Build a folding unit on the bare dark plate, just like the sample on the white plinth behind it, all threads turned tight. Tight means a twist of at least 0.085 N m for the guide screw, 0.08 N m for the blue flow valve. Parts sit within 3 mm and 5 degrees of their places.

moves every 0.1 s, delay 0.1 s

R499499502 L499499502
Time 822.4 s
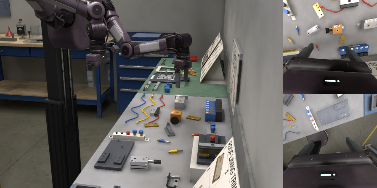C518 R457599587500600500456500410110e388498582 L552619653500600500544500590110e486586711

R499501502 L499502502
R499507501e503507500 L499507502e502506499
R499515501e503516500 L499515501e502514499
R500521501e504520500 L500521501e502518499
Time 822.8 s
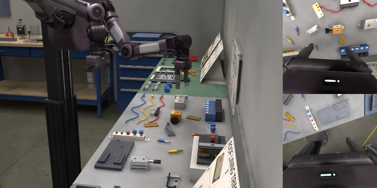C518 R456602587500600500456500410110e389502582 L551623653500600500544500590110e486589712

R500525501e505521499 L500525501e502519500
R499523502e504521499 L499523502e502519500
R499520502e503520500 L499520502e502518500
R499517502e503519500 L499518502e502518499
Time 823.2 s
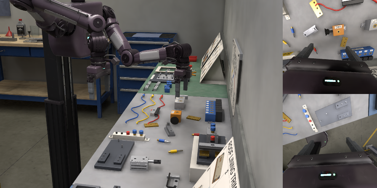C518 R457613587500600500456500410110e389511581 L552633653500600500544500590110e486599712

R499519501e503520500 L499520502e502518499
R499519501e503520500 L499519501e502518499
R499519501e503519500 L499519501e502518499
R499515502e502518501 L500515501e502517498
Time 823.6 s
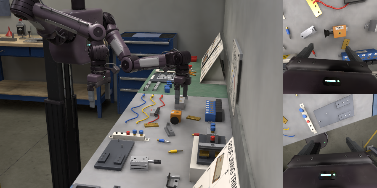C518 R457622587500600500456500410110e389520582 L552642653500600500544500590110e486608712

R499508502e501513501 L499509502e503512497
L499501502e502504498
hold
hold
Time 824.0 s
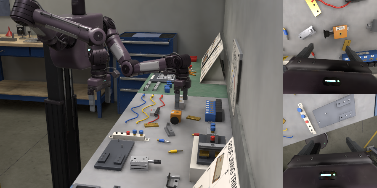C518 R457624587500600500456500410110e388524582 L552644653500600500544500590110e486611711

hold
hold
L495500502
L489500503
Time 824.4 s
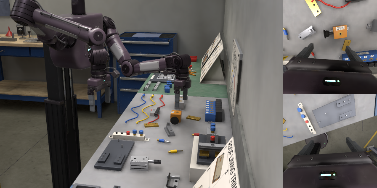C518 R457624587500600500456500410110e388524582 L551644653500600500544500590110e485612712

L499499502
hold
hold
hold
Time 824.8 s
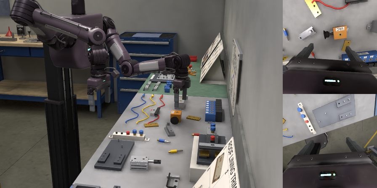C518 R457624587500600500456500410110e388524582 L551644654500600500544500590110e485612712

L499499501
hold
L499499501
L501497501500501498500
L504495499501502496500
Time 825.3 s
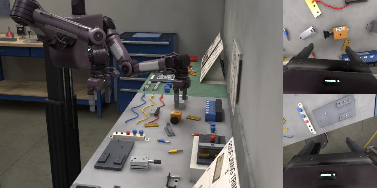C518 R457624587500600500456500410110e388524582 L551644653500600500544500590110e486612712

L507493498501504494500
L509490496501505491500
L511487495502507488500
L512485493503509486500
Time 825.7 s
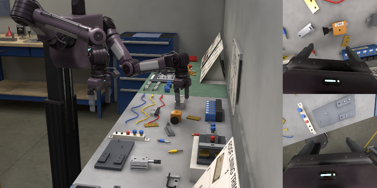C518 R457624587500600500456500410110e388524582 L554641651512599502549492587110e488611713

L512484491504510485500
L512483490504511484500e515489504
L511483489505514483500e516488504
L509485489506516483500e516489507
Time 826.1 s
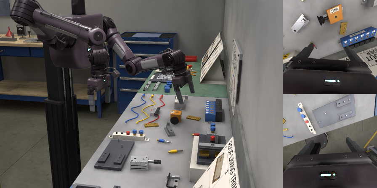C518 R457624587500600500456500410110e389524582 L560634647535593504559474577110e494607716

L507488490507517483500e517489509
L504491491508518483500e518487510
L501497493510519485500e518486511
L500503496511520487500e518484511
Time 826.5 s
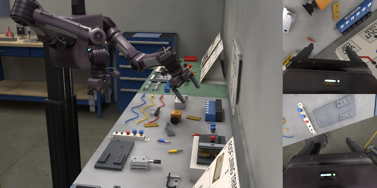C518 R457624587500600500456500410110e388524582 L563630641560580502567449555110e502603721

L500506496510523490500e520480512
L498504490507526496500e521475510
L495497483502526502500e519472506
L491490479499525507500e517472504
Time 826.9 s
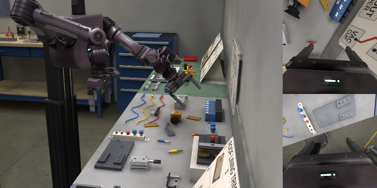C518 R457624587500600500456500410110e388524582 L563632638568573491572436525110e508596725

L486486479497524510500e514473502
L483484483497522511500e513471503
L484482493499520510500e514469508
L490479510501517508500e515464515
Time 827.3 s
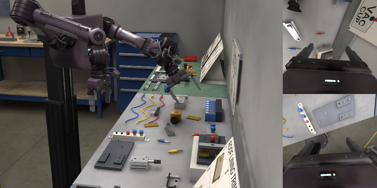C518 R457624587500600500456500410110e388524582 L558627629551580468584446498110e515584727

L501480534505512505500e517457528
L512486556508505502500e514456536
L516493570509499502500e510458544
Re503498500 L513498576509496503500e504460544
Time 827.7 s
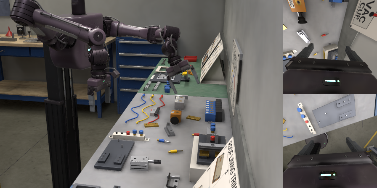C518 R457624587500600500456500410110e388524582 L559620646539586468586454479110e523562745

L508501579510493505500e499465542
L502504579509491507500e495470539
L495506576508490509500e491474539
L489507573507489511500e489479536
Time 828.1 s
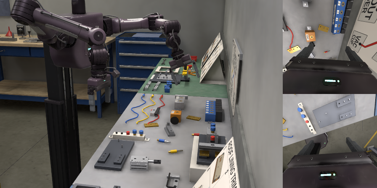C518 R457624587500600500456500410110e388524582 L562621681533593485592464483110e521549765

L483507567505489511500e487483535
L479508560504489511500e487487530
L476508551503489511500e487491526
L475507543502490511500e488494522
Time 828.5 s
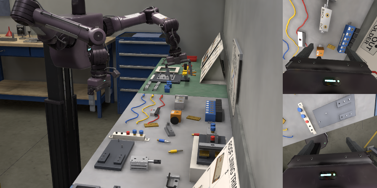C518 R457624587500600500456500410110e388524582 L554625709519598496598481498110e514542780

L476507535502492510500e489496520
L478505527501493509500e491497515
L480504520501494507500e493498511
L484503515500496505500e494499509
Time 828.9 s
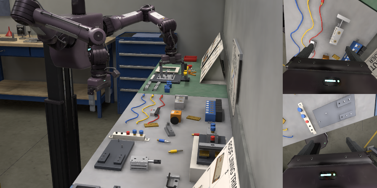C518 R457624587500600500456500410110e389523582 L544628723505600500599495510110e509541788

L489502510500497504500e497500505
L494501505
hold
hold
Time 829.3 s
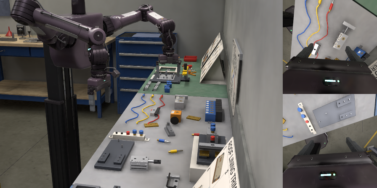C518 R457624587500600500456500410110e389523582 L541629727500600500599500513110e508542790

hold
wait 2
L499499501
L498498501
hold
